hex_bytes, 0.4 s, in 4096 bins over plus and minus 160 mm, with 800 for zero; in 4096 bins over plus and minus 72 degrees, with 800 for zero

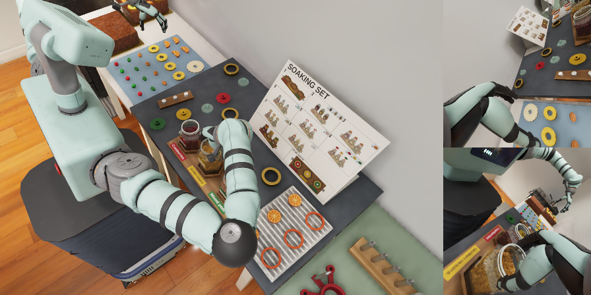R -20 761 487, 0 100 0, -59 0 81, 55, tips 13 5 105, 18 72 106, 4 72 105. L -260 692 1005, 0 100 0, -100 0 7, 75, tips 12 5 104, 18 -83 105, 3 -83 105. Base. Camera 1745, 2 84 54, 100 -2 0

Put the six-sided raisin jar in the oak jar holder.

8047E488F8097F682A80F800800800800800800800800800800800800800800800109800800800800800800800800800800800800
